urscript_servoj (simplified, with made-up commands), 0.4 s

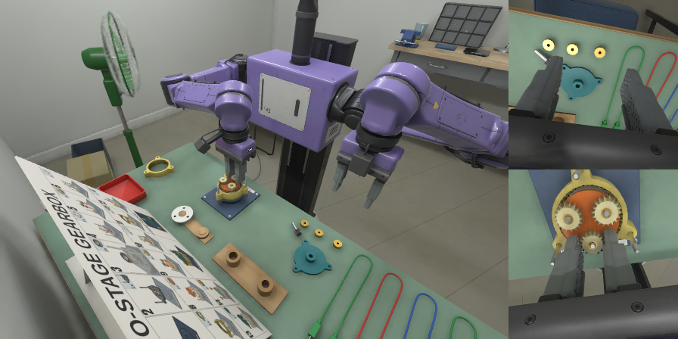R joints 89 6 104 89 -44 -131 -50, 427 75 70, 0 0 -100, 1 -100 0, 23. L joints 154 85 54 123 -13 -144 97, 361 355 151, 0 0 -100, 0 100 0, 60. Torso joints 631. Camera 770 424 501, -59 -49 -64, -66 75 3
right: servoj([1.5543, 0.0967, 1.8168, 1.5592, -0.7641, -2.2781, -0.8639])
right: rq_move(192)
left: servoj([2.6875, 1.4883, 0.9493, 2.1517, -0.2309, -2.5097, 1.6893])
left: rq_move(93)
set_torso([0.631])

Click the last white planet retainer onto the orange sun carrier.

right: servoj([1.5669, 0.0946, 1.8178, 1.5539, -0.7500, -2.2824, -0.8614])
right: rq_move(151)
